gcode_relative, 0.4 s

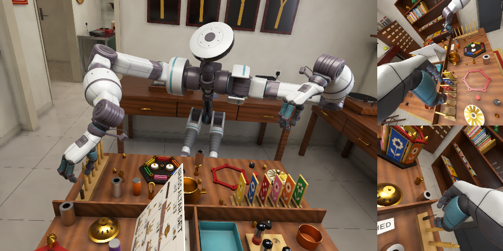R 930 -335 895, -11 -18 -98, 86 -52 0, 30, tips 21 33 153, 30 83 154, 6 84 155. L 617 399 1094, 0 0 -100, -71 70 0, 38, tips 21 -29 153, 30 -87 155, 5 -87 155. Base. Camera 1547 155 1475, -88 -15 -44, -21 97 8

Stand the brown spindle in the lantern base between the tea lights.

T1 G91 G1 X1.0 Y0.4 Z-11.7 A0.0 B0.0 C0.0 S30.8
T2 G91 G1 X0.0 Y0.0 Z0.0 A0.0 B0.0 C0.0 S38.0
